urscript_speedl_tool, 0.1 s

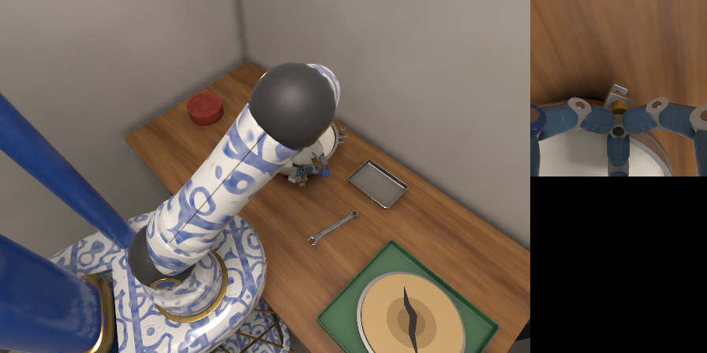R 50 746 502, -1 100 1, -100 -1 5, 8, tips 0 -12 131, 10 6 131, -11 6 131. Base. Camera 1642, -6 83 55, 100 7 0

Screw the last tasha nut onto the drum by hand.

speedl(in_tool([0.000, 0.000, 0.005, 0.01, -0.02, 1.09]), a=5)
rq_move(255)
set_thumb([0.000, 0.000, 0.000])
set_index([0.000, 0.000, 0.000])
set_middle([0.000, 0.000, 0.000])
set_base([0.000, 0.000, 0.00])
